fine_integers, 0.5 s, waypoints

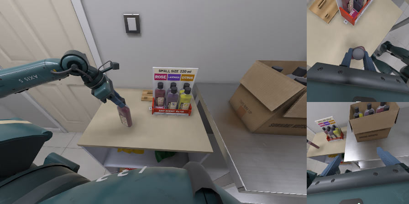R 225 -468 410, 74 34 -59, 40 -92 -3, 110. L 373 279 201, 29 -33 -90, -75 -67 1, 32. Base. Head 20 42. Camera 108 29 507, 69 25 -67, 34 -94 0
22512,-46755,40975,-25735,-5075,-13014,11000,37333,27873,20141,26356,-11750,6065,3186,0,0,0,3478,7407

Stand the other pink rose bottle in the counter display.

22516,-46780,40955,-25730,-5074,-13011,11000,51860,17051,24799,29087,-5948,6871,0,-11,16,-2,3484,7407
